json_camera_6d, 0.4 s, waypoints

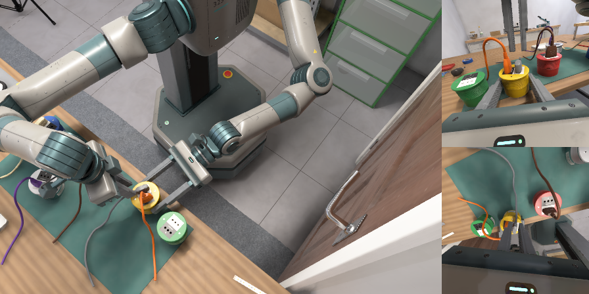R -228 103 866, 20 35 92, -41 -82 40, 17. L -192 134 940, -78 62 -3, -59 -73 35, 69. Camera 1719, 0 -43 -90
{"right": {"position": [-0.228, 0.103, 0.866], "rotation": [-0.887, 0.461, 0.023, -0.415, -0.817, 0.401], "gripper": 0.017}, "left": {"position": [-0.192, 0.134, 0.940], "rotation": [-0.194, -0.288, -0.938, -0.589, -0.730, 0.347], "gripper": 0.069}}

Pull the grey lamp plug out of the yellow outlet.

{"right": {"position": [-0.200, 0.102, 0.897], "rotation": [-0.885, 0.464, 0.032, -0.415, -0.819, 0.395], "gripper": 0.017}, "left": {"position": [-0.192, 0.135, 0.940], "rotation": [-0.195, -0.288, -0.938, -0.589, -0.730, 0.347], "gripper": 0.059}}
